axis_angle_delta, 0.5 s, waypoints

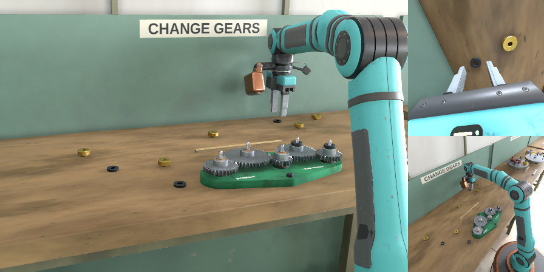R 782 -293 40, 0 0 -100, -99 16 0, 48. Base. Camera -344 660 408, 82 -49 -30, -51 -86 2

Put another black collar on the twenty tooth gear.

position: 0.1 0.0 -2.7
base: 0.0 0.0 0.0
